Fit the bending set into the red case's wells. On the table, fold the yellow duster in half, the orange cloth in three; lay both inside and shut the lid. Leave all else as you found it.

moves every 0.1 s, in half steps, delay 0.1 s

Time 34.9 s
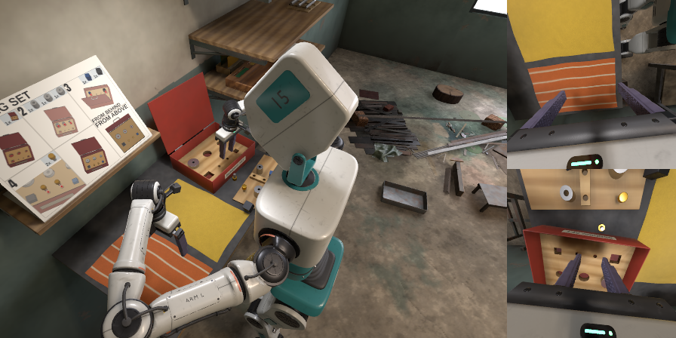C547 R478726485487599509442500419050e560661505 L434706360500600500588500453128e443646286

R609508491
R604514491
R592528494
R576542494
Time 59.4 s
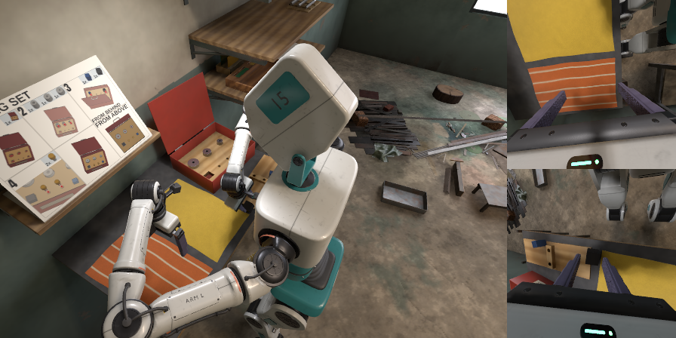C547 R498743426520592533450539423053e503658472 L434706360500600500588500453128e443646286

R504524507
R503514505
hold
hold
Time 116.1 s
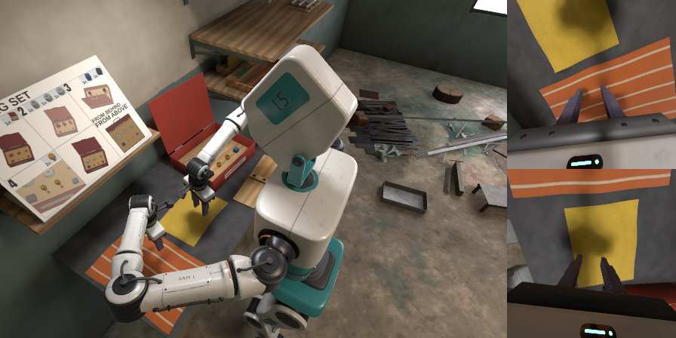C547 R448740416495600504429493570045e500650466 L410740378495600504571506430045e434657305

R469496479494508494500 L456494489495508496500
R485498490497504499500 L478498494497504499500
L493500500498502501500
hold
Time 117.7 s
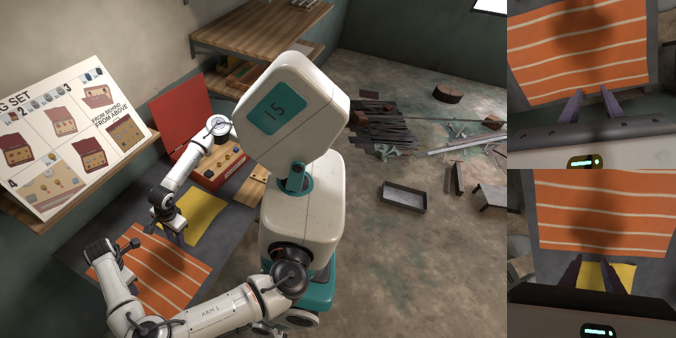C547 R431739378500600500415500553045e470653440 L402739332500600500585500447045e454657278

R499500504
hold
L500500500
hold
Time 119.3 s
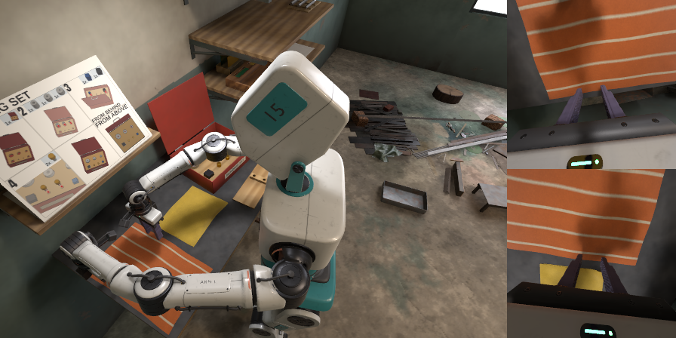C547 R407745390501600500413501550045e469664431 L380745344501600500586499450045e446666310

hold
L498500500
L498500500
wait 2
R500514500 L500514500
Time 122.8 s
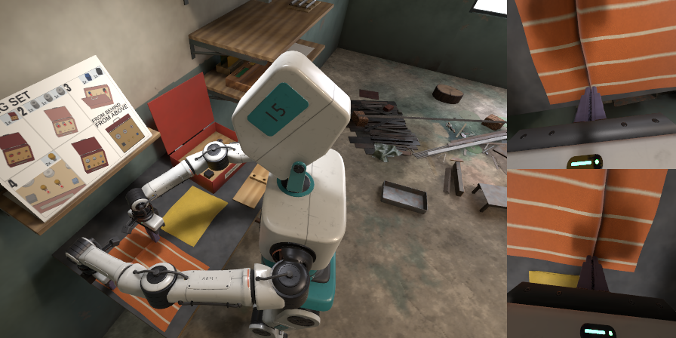C547 R406755390500600500413500550002e469672428 L379755344500600500586499450003e446672315

Re502524501
R500502500 L500504500500500502500
R504486499503500503500e501508520 L503488497503500503500
R511466495503500505500e498494533 L511466493503500505500
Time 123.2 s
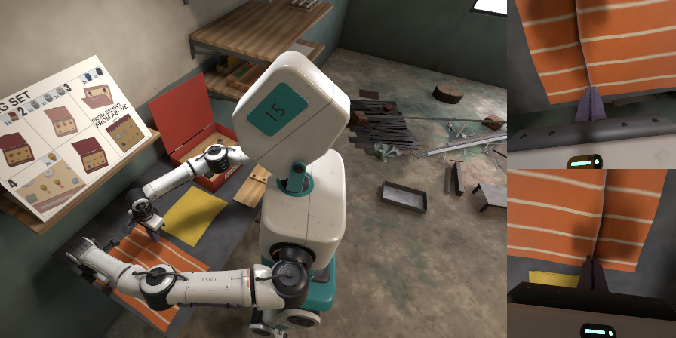C547 R406754390499600501413499550002e470677430 L380754344499600500586501450003e446671311

R527448485504500507500 L525446484504498507500
R542442477506500507500 L541440475506500507500
R551440471506500507500 L553440471506500507500
R554440468504500507500 L554440468506500509500
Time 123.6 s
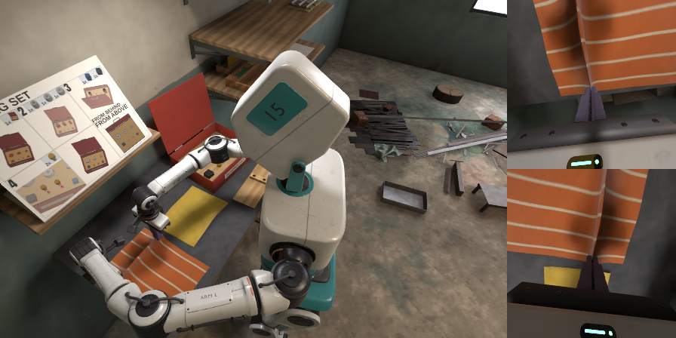C547 R414742386492600504414491550002e470671439 L387742339493600503586508450003e449661290

R556438470504500507500 L556438468506500509500
R556438470506500507500 L556436468506500507500
R556438470506500507500 L554438468506500507500e545468429
R556444468506500507500 L554442468506500507500
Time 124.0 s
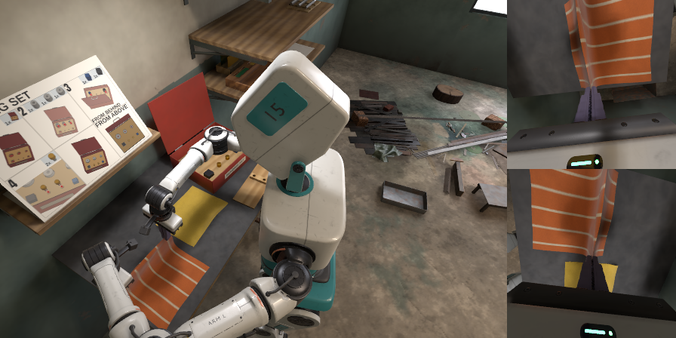C547 R425730380486599507414485549002e469666441 L398730333486599507585516450003e456656275

R556472468506500507500 L558472467506500507500
R558508467506500507500 L557508465504500507500
R554538470506500507500 L554538466503500505500
R549554472504500507500 L548552470503500505500
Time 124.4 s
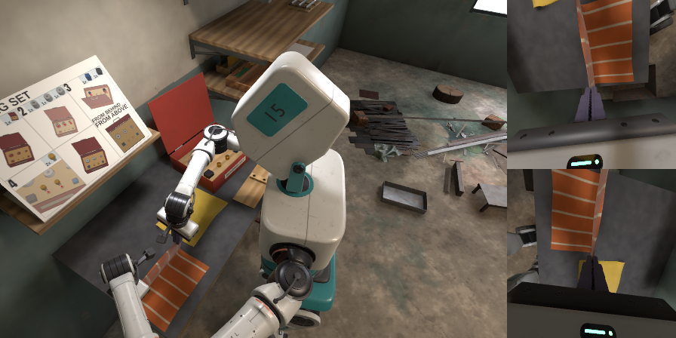C547 R438727372480597511415477548002e469662439 L411727326480597511584523451003e467654260

R547558472503500505500 L547556472503500505500
R549558474503500505500 L549558472503500505500
R549558474504500507500 L549558472503500505500
R547556474504500507500 L547556472504500507500
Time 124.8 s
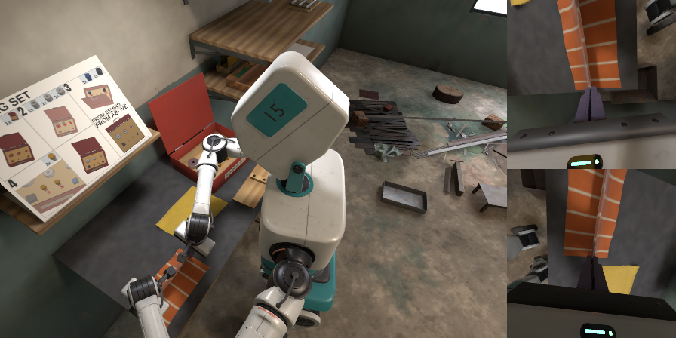C547 R448739366475596514417471548002e469668433 L421739320475596514583528452003e478659250

R545554475503500505500 L545554473504500507500
R541550475503500505500 L541550475505500505500
R531540482503500503500 L531540482503500503500
R518526489502500501523 L520526489500500502522
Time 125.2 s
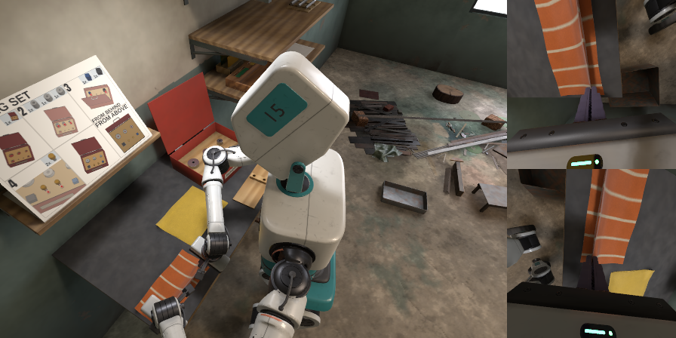C547 R458752360470594517418466547002e470675423 L431752314470594517581534453003e490664243

R509514496 L509514496
hold
hold
L500500500
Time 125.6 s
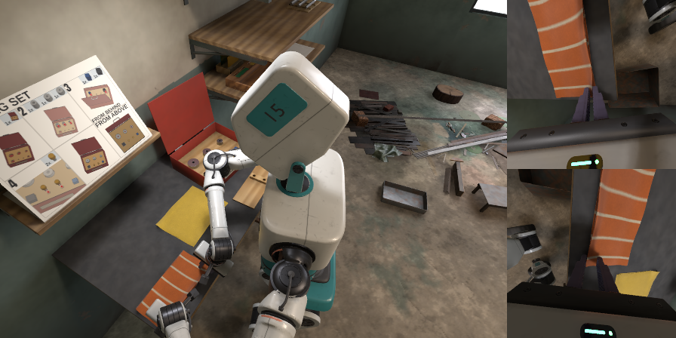C547 R459753360470594517419466547025e471676421 L432753313470594517581534453019e491665243

hold
R500498500 L500498500
R504484499498500499500 L503484497499500496500
R505468497497500495525 L505468497496500493525
R497458503493500487500 L496458501493498489500e478484510
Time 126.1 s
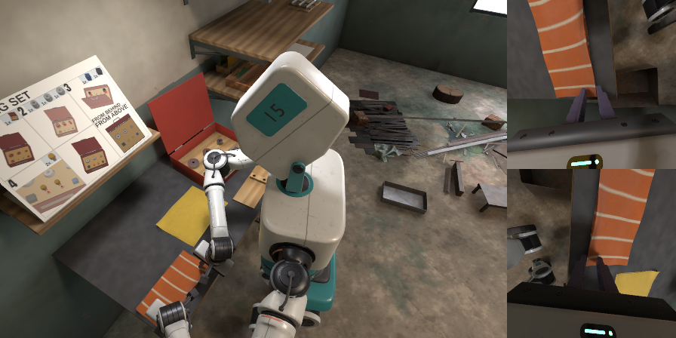C547 R460751360471594516418467547025e470675423 L433751313472595517582532453025e491664242

R482458511489500482500e495488522 L483458508490500484500e450478524
R459468525487500479500e497500554 L459468525487500479500
R437482536486500475500e500504566 L437482536486500475500
R428494542486500477500 L430492542486500475500
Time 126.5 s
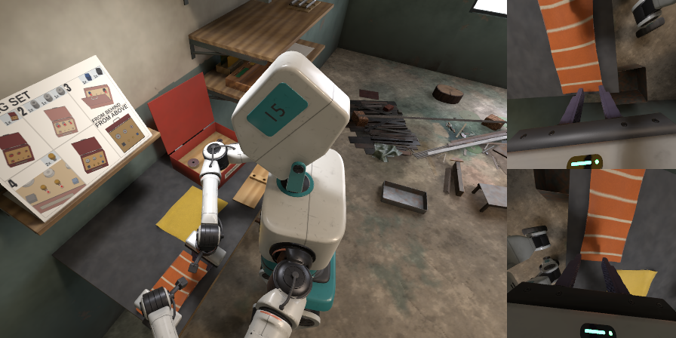C547 R454743363485599508415483549050e469673434 L427743316485599509585517451050e475659253

R433502537487500481500 L433500539489500480500
R438506534490500484500 L439508536490500484500
R444512532492500485500 L442512533491500488500
R455512527493500489500 L453512526494500491500
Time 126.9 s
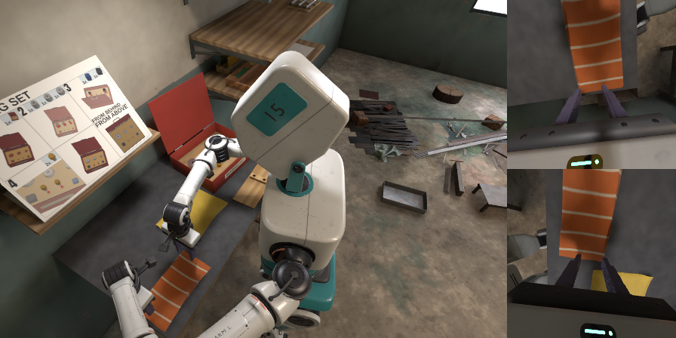C547 R441743371499600500413499550050e470674440 L414743324500600501587501450050e461658267

R467510518496500493500 L467510518496500493500
R482504509 L482504511
R491502504 L490502502
hold
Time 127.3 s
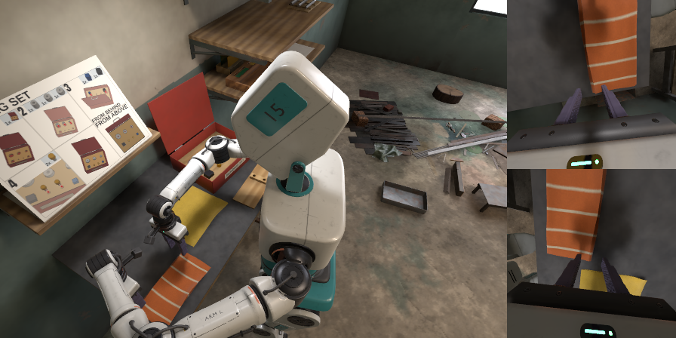C547 R433745375506600497413506550050e470675440 L406745329506600497586493450050e454660279

L498500500
hold
hold
hold
R505518497 L505518497
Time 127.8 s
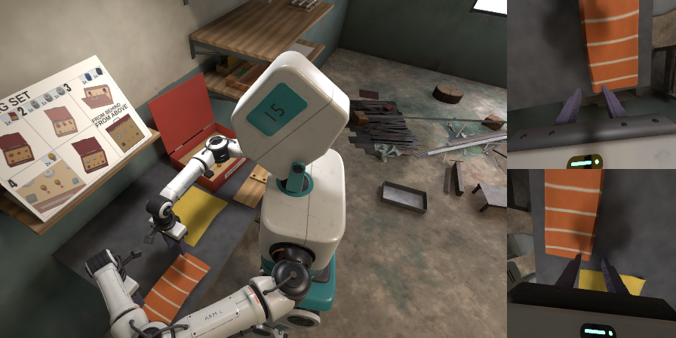C547 R433745375505600497413506550050e470675440 L406745329505600497586494450050e454660279

R509534494 L509534494
R509538494 L507538496
R503532497 L504532499
R502526500 L500526500
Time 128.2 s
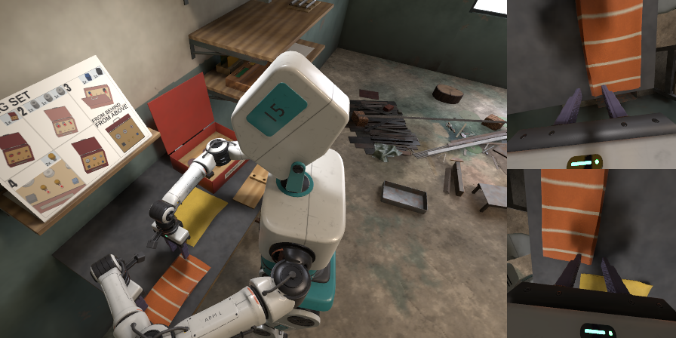C547 R434752374505600497413506550050e471678439 L407752328505600497586494450050e454662278

R502522500500500500492 L501522498500500500492
R507512496 L509514494
R515504492498500500484 L515504492500500500485
R515504492498500499500 L515504492498500499500
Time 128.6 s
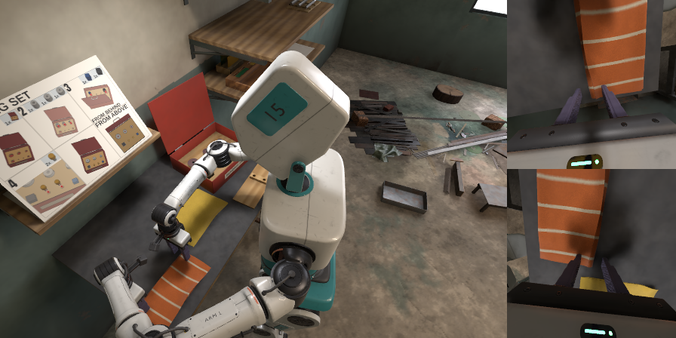C547 R436755373505600497413506550038e471681439 L408755327505600497586494450048e454664277

R509504496500500498487 L513504493497500497478
R507504496499500496500 L505506497
R507504496499500496490 L507506494500500498490
R509504494499500496490 L511504493499500496490
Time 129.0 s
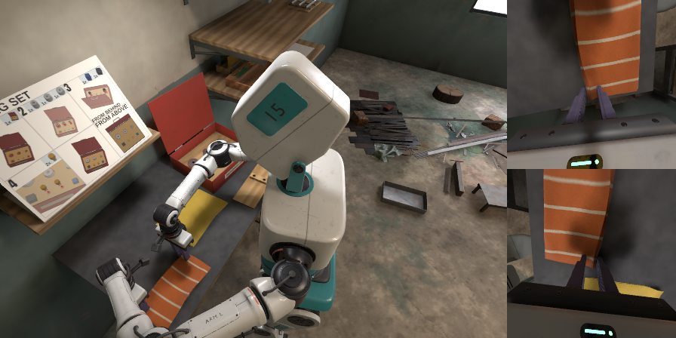C547 R437755373507600496414508550018e471681439 L410755326506600496586492450019e455664277

R513506493499500496492 L511506493499500494491
R513504493497500495500 L512506491497500495500
R513506495497500495495 L514506490497500495495
R513504495499500496495 L512504491497500497495
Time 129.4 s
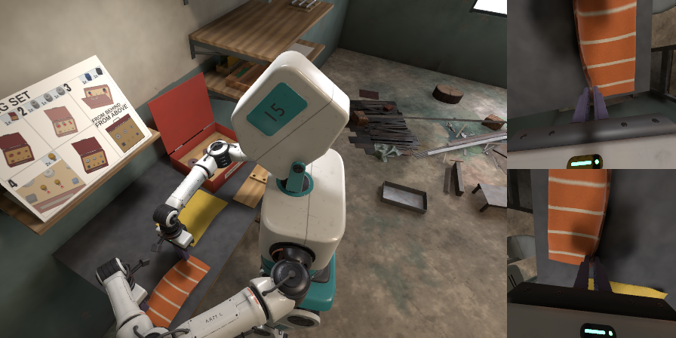C547 R439755371509599494414511550006e471681439 L412755325509599495586489450004e455664277

R515504494 L512504491
R517504494 L514504490
R515504494 L514502490500500498500
R511504495500500498490 L508502492500500498490
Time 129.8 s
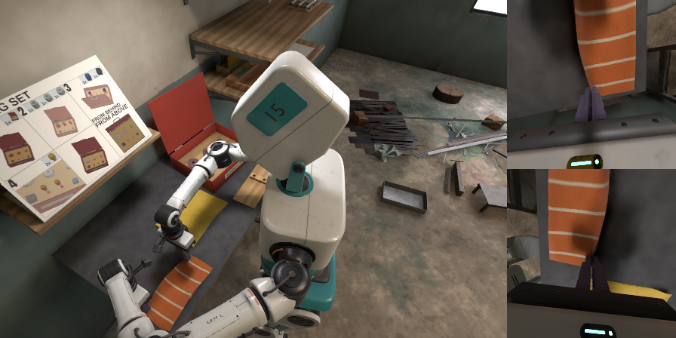C547 R441755370509599494414511550005e471682439 L414755324509599494586489450004e456664275

R508502498
L501500498
R504502501
L501500498
L501500498
hold
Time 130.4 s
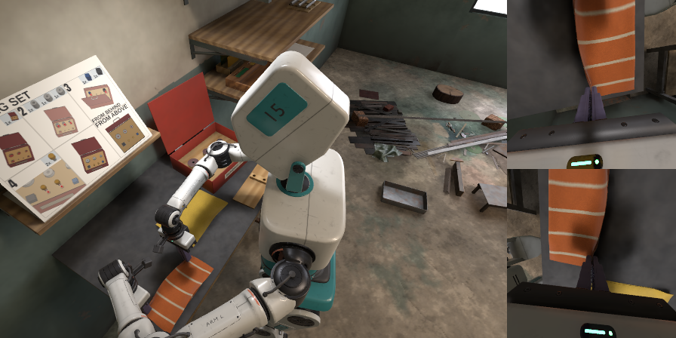C547 R441754370510599494414511550003e471681439 L415755324510599494586488450003e456664275

hold
R515486494503500503500 L508482492503500505500
R526466489507500511500 L519462487507500511500
R531444484512500516500 L529442483510500516500e543468440
R531428482513500518500 L531430482511500518500
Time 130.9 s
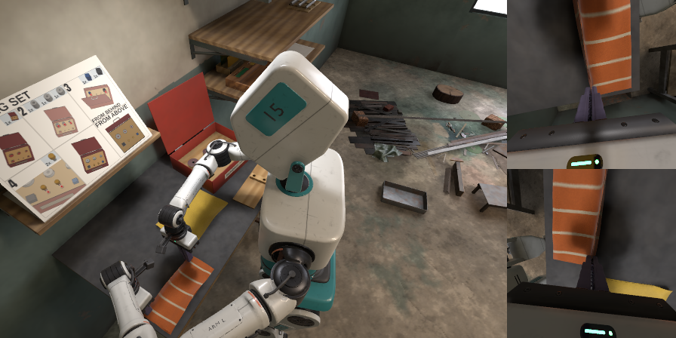C547 R444751369506600496414507550003e471679440 L417751322506600497586493450003e459662269

R524416488510500516500 L524416488510500516500
R513406495510500514500 L513406495507500513500
R499398506509500512500 L501398506507498511500
R493400520507498511500 L496400517507498511500
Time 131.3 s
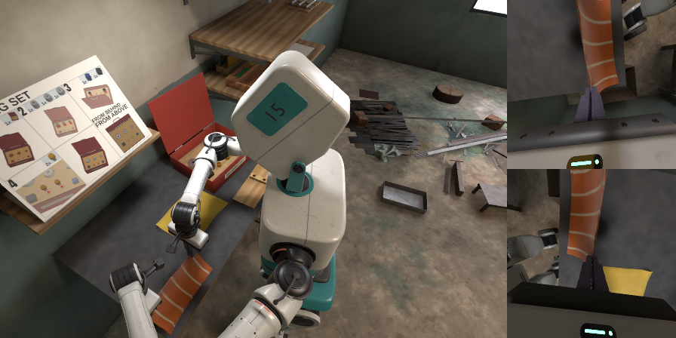C547 R449733366493600504414492550003e469668437 L422733319493600504586508450003e470655257

R484414545504492509500e504440534 L493412541504494509500
R477428567504490507500e511440555 L494428561504490507500e477460530
R471444585503488505500e517454570 L494444576503488505500e464462546
R471456592503486505500 L494456584503486505500e459470553
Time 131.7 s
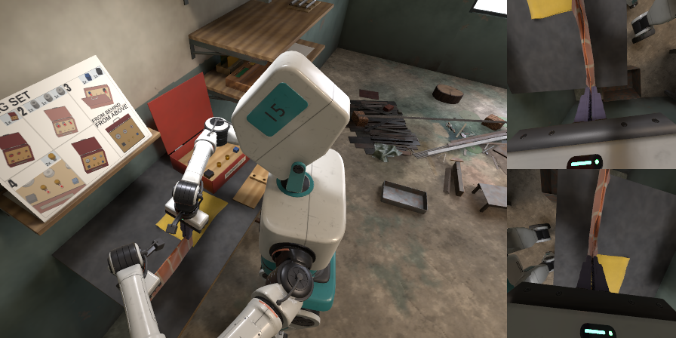C547 R446713375485599507413483546003e470655444 L421713327486599507588516454003e470648259

R469462594503486505500 L494464586502486508500e459470559
R470464596503486505500 L494462586502486508500e464468562
R470464596503486505500 L494462586503486505500e467470566
R469462594503486505500 L496462585503486505500e470470571
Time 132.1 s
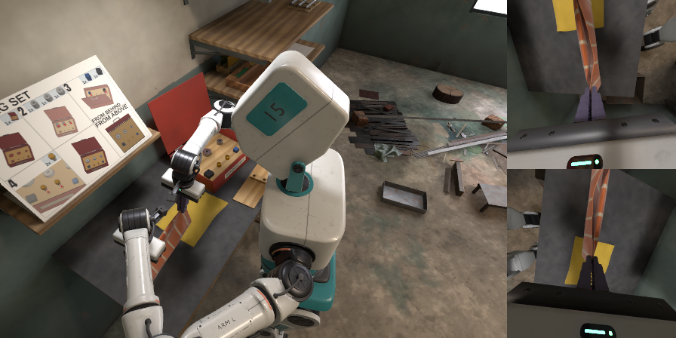C547 R438703398479598506409478534003e478650466 L419703348480598506591521465003e459640276

R469462594503486503500 L496462583503486505500e476470570
R472466589503486505500 L495466580503486505500e480472571
R478474569503488505500 L497474563503488505500
R486482545503492503500 L497482540503492505500
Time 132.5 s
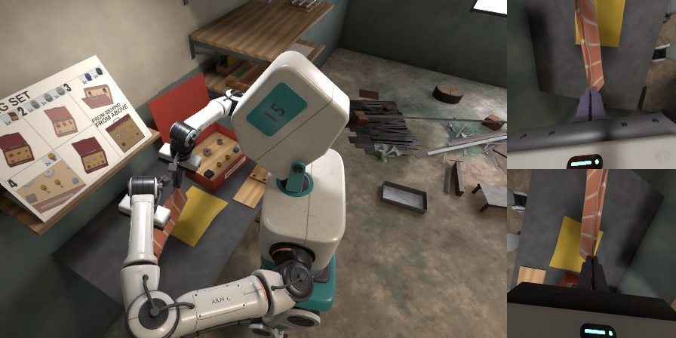C547 R433696416475597506407475525003e484648476 L419696364476597506594524475003e455635288

R491490521 L498490519
R496496507 L498496507
hold
R500500502 L500500502
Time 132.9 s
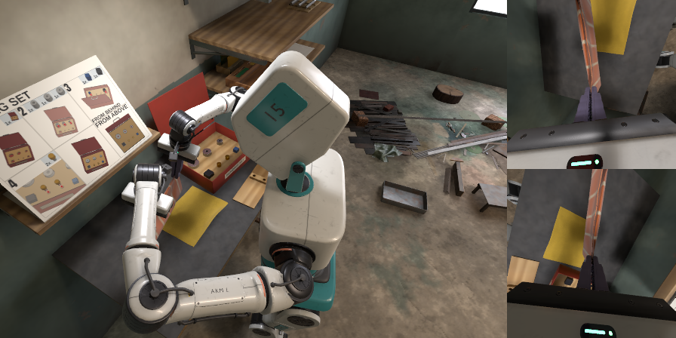C547 R430693423474596506406473522003e487648480 L418693370474596506594527478003e454633293

hold
hold
hold
hold
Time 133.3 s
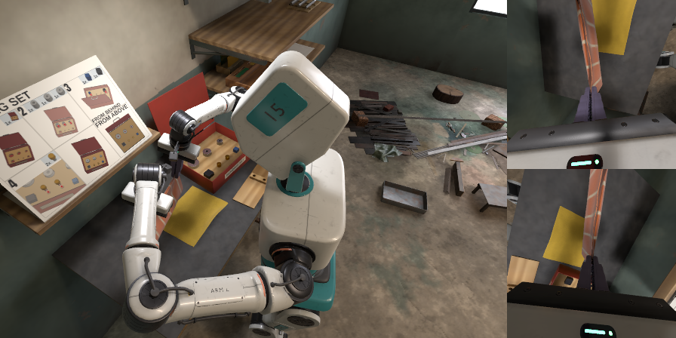C547 R431693423474596506406473522003e487648480 L418693370474596506594527478003e454633293

hold
hold
hold
hold
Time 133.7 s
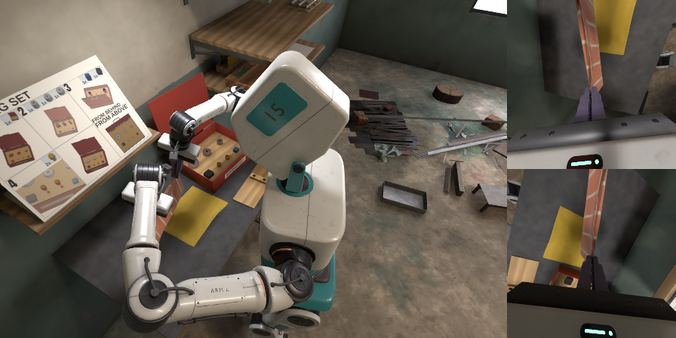C547 R431693423474596506406473522003e487648480 L418693370474596506594527478003e454633293

hold
hold
hold
hold
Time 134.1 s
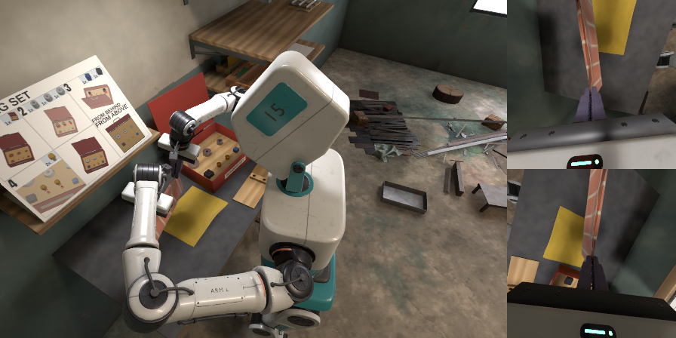C547 R431693423474596506406473522003e487648480 L418693370474596506594527478003e454633293

hold
hold
hold
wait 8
B500500494
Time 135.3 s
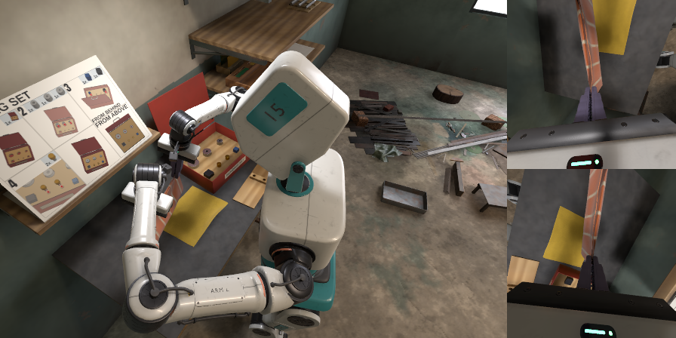C547 R431693423474596506406473522003e487648480 L418693370474596506594527478003e454633293

B500500483
B500500470
R501500504 B500500457
L501500504 B500500447
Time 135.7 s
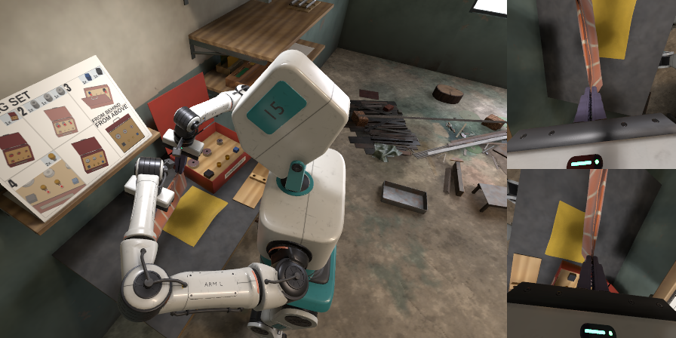C547 R434693430474596508408473528003e493648482 L419693379475596508592527472003e451633298

B500500438
B500500432
R501500502 B500500427
B500500425
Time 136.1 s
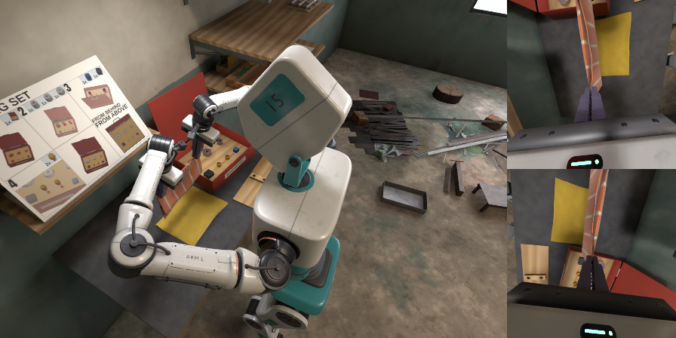C547 R448693451476596513415473545003e514648491 L423694404477596513585527455003e439633317

B500500426
B500500429
B500500433
B500500440
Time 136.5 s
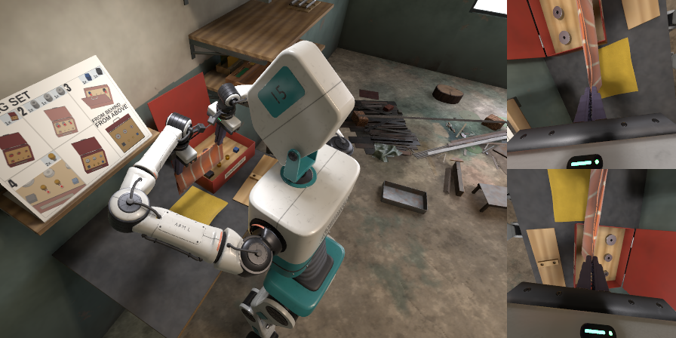C547 R469693471479596517427473563003e543648495 L434694431480596518573527437003e430633343

B500500450
R499500499 B500500461
L499500499 B500500473
B500500485
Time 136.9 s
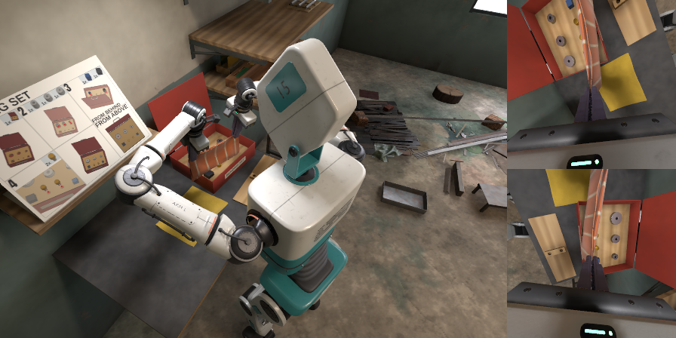C547 R484693481482596520437473573003e562648494 L444693446483596520563527427003e427633362

R497500497 L497500497500500500500
hold
hold
hold
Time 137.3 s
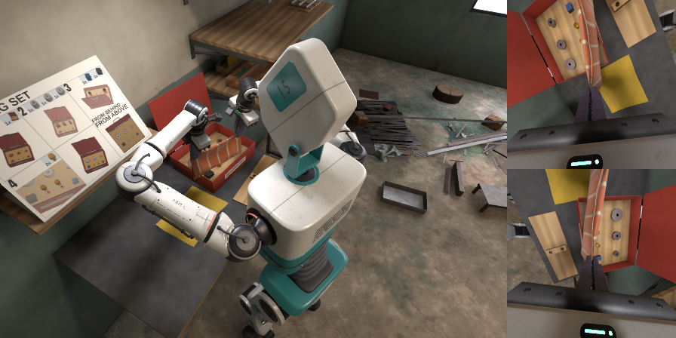C547 R485694482483596521438473574003e565648494 L444694447483596521562527426003e427633365

hold
hold
hold
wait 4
R486500517502496501500 L492500509502496501500
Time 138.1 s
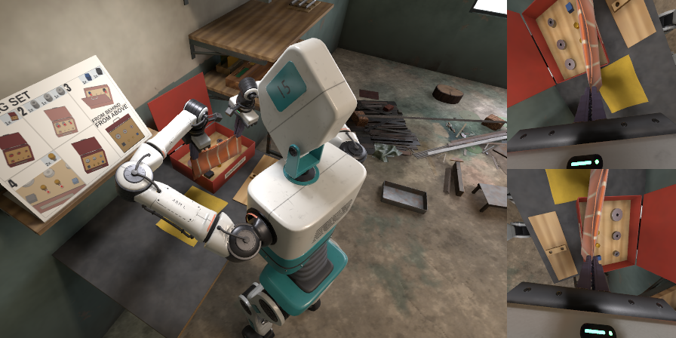C547 R486694482483596521438473574003e565648494 L444693447483596521562527426003e427633365

R468500536505490504500 L482500522505490504500
R449502556506484508500 L472500534506484508500
R436500569508478512500 L466500545510478510500
R433500579510478510500 L464500553510478510500
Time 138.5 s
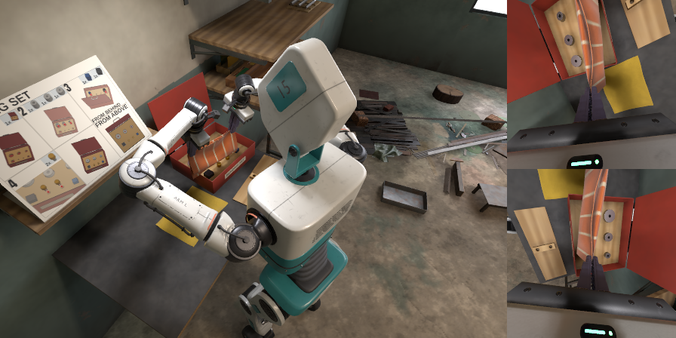C547 R477694491477595522432469567003e563649493 L440693453477595522568532434003e428633367

R435500586511480512500 L463502558510480510500
R442504590510484510500 L464504569508484509500
R451504594508490509500 L468506580506490508500
R460506596505494507500 L471508590505496507500
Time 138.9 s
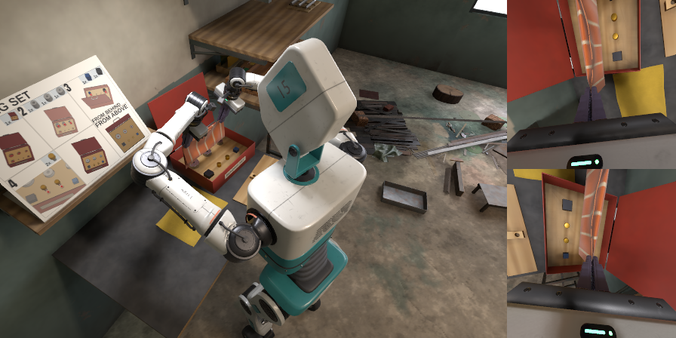C547 R464694510468592523426461555003e559651492 L432694467468592523574539445003e433634377

R467512597503498505500 L472512594505498507500
R473528587503500505500 L476526586
R481544570505500504500 L481544570
R495560540 L494562542503502503500
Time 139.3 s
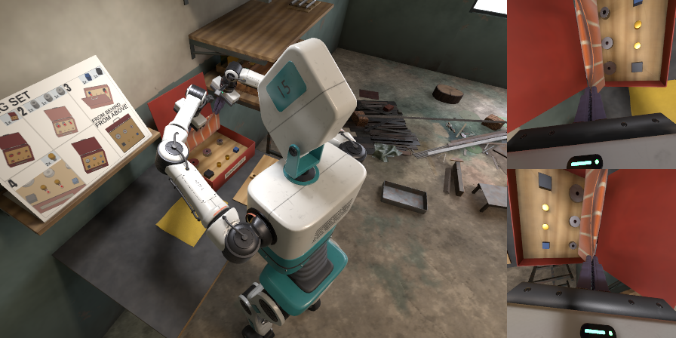C547 R458699530465591524427458553003e551654490 L427699486465591524574542447003e443640393

R508572512 L507572514
R522572492 L522572492
R531566481 L532566480501500498500
R538560472498500499500 L538562472500500497500
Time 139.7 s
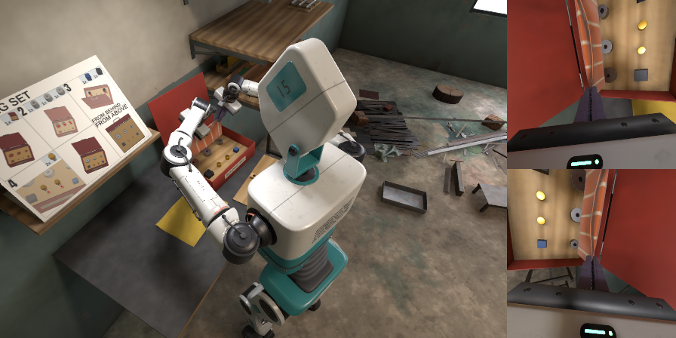C547 R461716531465590526427456552003e557663493 L430716487465590525573544447003e443648396

R542556467497500497500 L542556467
R546554466495500496500 L546554466497500497500
R548554467 L548554467e494506495
R547554468497500497500 L547554468498500496500
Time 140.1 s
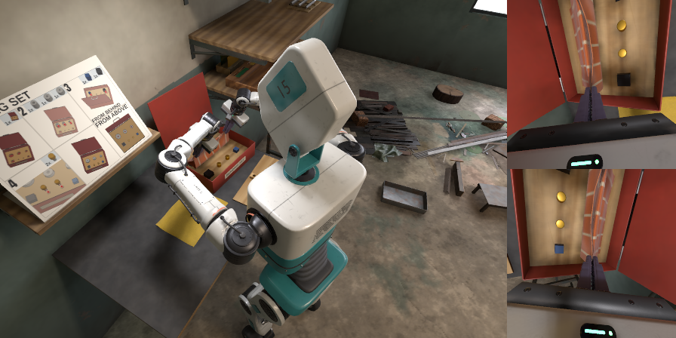C547 R471728524466591524426458553003e568668496 L440728480466591525574542447003e440650394

R547554468 L546552466498500496500
R544550469498498496500 L542550467497500497500
R540546470 L538546472497500497500
R528536482 L529536480
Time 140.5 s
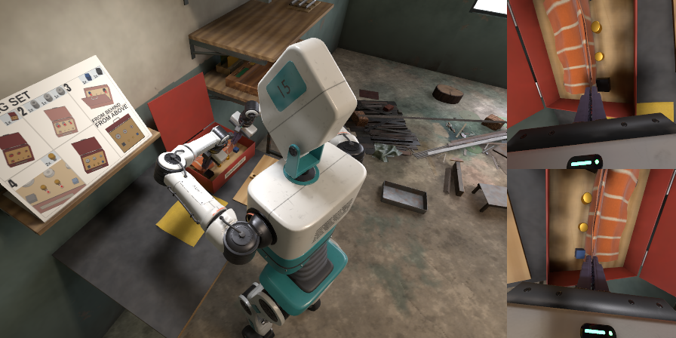C547 R480738518468592523425460553003e576672496 L448738474468592523574540446003e439653393

R516526490498500499522 L517526488498500499522
R507514495 L507514495
hold
hold
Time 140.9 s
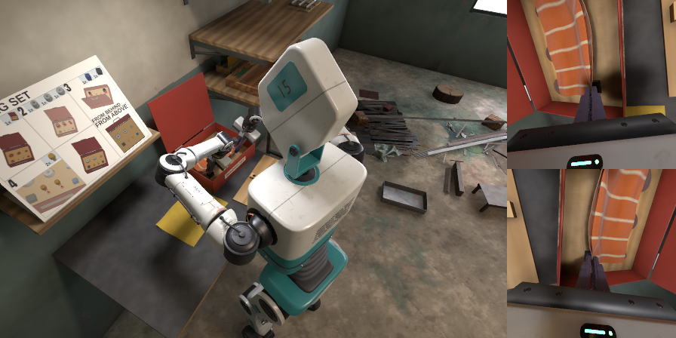C547 R483742515468592523425461553015e579674496 L452742472468592523575539446003e440655394

hold
hold
R501496498 L501496498
R504484495498500496500 L505482497498500496500
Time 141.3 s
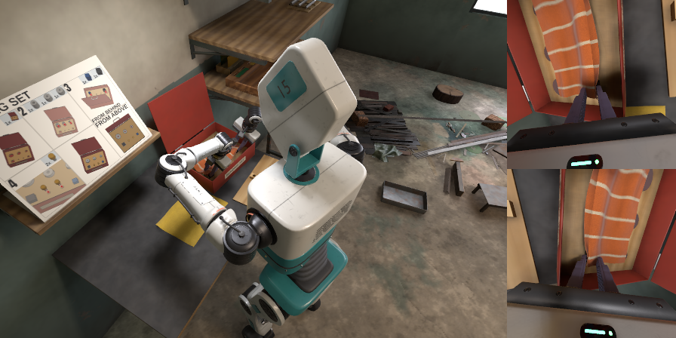C547 R483742515468592522425461553025e579674496 L452742471468592523575539446025e440655394

R508468494495500493500 L508468494495500493500
R512456492494500492500 L512458492494500492500
R515452491493500489500 L513452490493500489500
R512440492490500487500 L512440492492500488500
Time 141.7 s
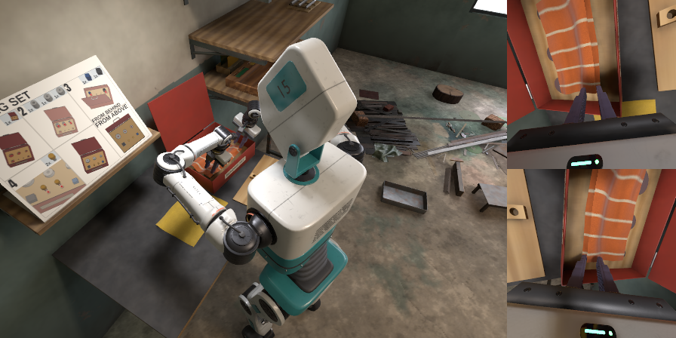C547 R485735514473594519423467555025e579671497 L454735470473594519577533445025e439652393

R509430486489500485525 L509432486490500487525
R505438463491500485500 L505438463489498486500
R499456438493498486500 L501454436490498487500
R492480416493496489500 L497478415493498489500
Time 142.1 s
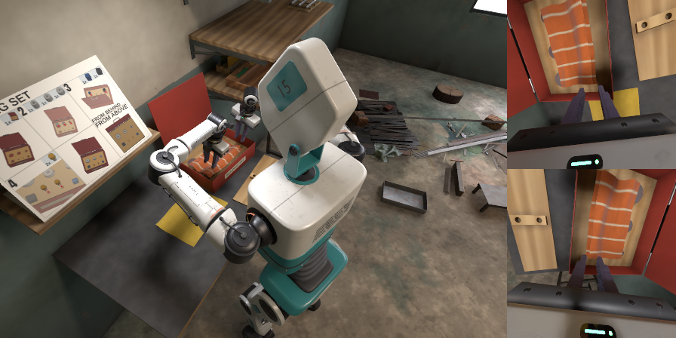C547 R487722508482598512420479556033e574664497 L455722464483598512580521443044e437647389

R488498405495496493500 L493500401495496493500
R487508402497496495500e465496495 L492508396495494496500
R487510402497496495500e462494492 L492510396495496496500e462492423
R486508401497496495500 L492510396495496493500
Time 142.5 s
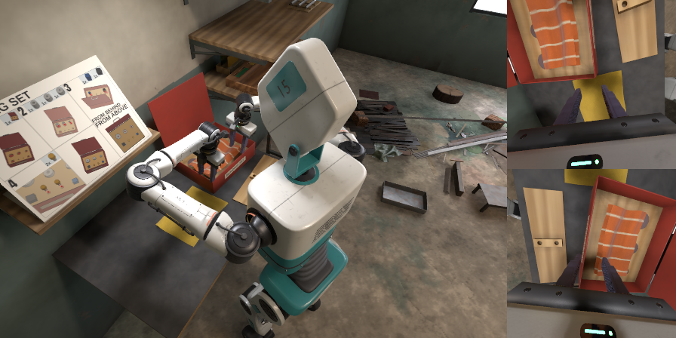C547 R484721484488599509417485554050e565662495 L454721440488599509582515445050e425644369

R486508401497496495500 L492510396495496493500
R487508399495496496500 L492510396495496496500
R489508400495496496500 L492510396495496496500
R487508402497496495500 L492510396494496495500
